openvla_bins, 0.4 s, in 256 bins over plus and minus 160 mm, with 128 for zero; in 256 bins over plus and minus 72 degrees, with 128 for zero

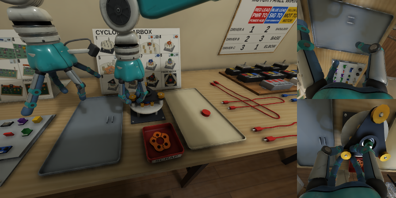R -51 -6 329, 0 79 62, 85 32 -41, 28, tips 0 -19 123, 20 0 123, 0 22 123, -20 0 123. L -215 -17 282, -1 79 62, 91 26 -33, 62, tips 0 37 123, 96 0 108, 0 -38 123, -95 0 110. Base. Head -10 38. Camera 292, 0 -79 -62

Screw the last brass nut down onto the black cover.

128 128 128 128 184 172 38 128 131 126 124 128 127 128 123 126 132 128 126 128 128 128 128 128 128 125 128 128 128 128 128 128 128 128 128 128 128 128 128 128 128 128 128
